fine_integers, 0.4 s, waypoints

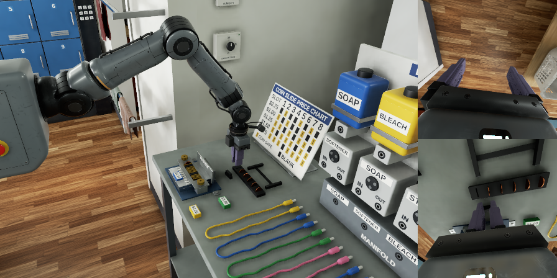R 23 -768 69, 0 1 -100, -100 -4 0, 16. L 579 58 33, 0 0 -100, 0 100 0, 94. Base. Camera -916 -289 786, 80 -31 -51, -37 -93 -1
2258,-76772,6873,-22647,21677,113,1589,57905,5820,3328,0,31414,-13,9400,0,0,0

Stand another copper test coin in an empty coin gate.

1565,-78241,5540,-22668,21714,75,1590,57891,5823,3316,1,31414,-1,9400,-7,10,3
